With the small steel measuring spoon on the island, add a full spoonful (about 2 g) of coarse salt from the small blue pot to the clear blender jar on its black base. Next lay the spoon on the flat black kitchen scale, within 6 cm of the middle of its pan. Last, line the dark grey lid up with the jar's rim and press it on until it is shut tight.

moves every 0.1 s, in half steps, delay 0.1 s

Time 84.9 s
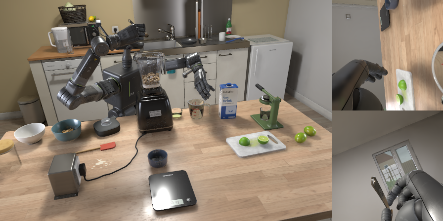C527 R463549566558517580573447458000t517534607i519553608m506544565r490543557l478541552e370617537 L544636568564569466547500588096t515512623i522395624m504394625r487393622l472395602e532622679

hold
hold
hold
hold
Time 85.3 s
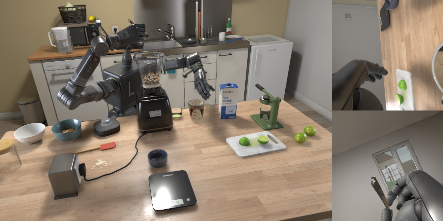C527 R463549566558517580573447458000t517534607i519553608m506544565r490543557l478541552e370617537 L544636568564569466547500588096t515512623i522395624m504394625r487393622l472395602e532622679

hold
hold
hold
hold
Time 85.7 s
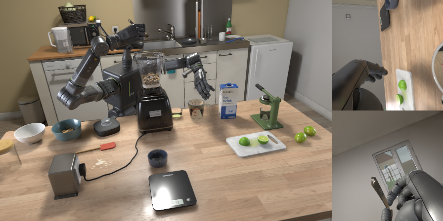C527 R463549566558517580573447458000t517534607i519553608m506544565r490543557l478541552e370617537 L544636568564569466547500588096t515512623i522395624m504394625r487393622l472395602e532622679

hold
hold
hold
hold
